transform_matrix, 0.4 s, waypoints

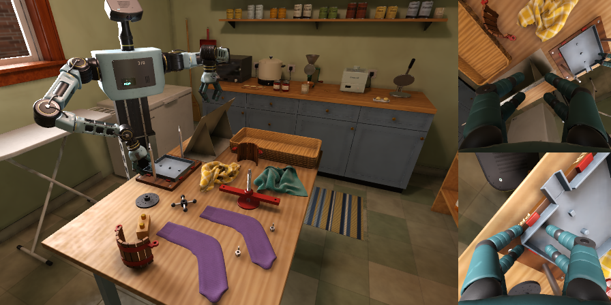R 322 -73 43, 6 27 -96, 21 94 28, 34, tips 19 -26 131, 19 25 131, -19 25 131, -19 -26 131. L 359 294 360, 0 0 -100, -7 -100 0, 30, tips 19 23 131, 19 -23 131, -19 -23 131, -19 23 131. Base. Camera 1482 -335 725, -74 49 -47, 55 83 0
right matrix: -0.977 0.207 0.057 0.322 0.215 0.939 0.269 -0.073 0.002 0.275 -0.961 0.043; gripper: 0.034; thumb: 0.019 -0.026 0.131; index: 0.019 0.025 0.131; middle: -0.019 0.025 0.131; ring: -0.019 -0.026 0.131
left matrix: 0.998 -0.066 -0.003 0.359 -0.066 -0.998 -0.001 0.294 -0.003 0.001 -1.000 0.360; gripper: 0.030; thumb: 0.019 0.023 0.131; index: 0.019 -0.023 0.131; middle: -0.019 -0.023 0.131; ring: -0.019 0.023 0.131
base: 0.000 0.000 0.000

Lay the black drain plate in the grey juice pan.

right matrix: -0.965 0.253 0.068 0.326 0.262 0.930 0.258 -0.080 0.002 0.267 -0.964 0.096; index: 0.019 0.024 0.131
left matrix: 0.998 -0.066 -0.003 0.359 -0.066 -0.998 0.000 0.294 -0.003 0.001 -1.000 0.360; index: 0.019 -0.024 0.131; middle: -0.019 -0.024 0.131; ring: -0.019 0.024 0.131
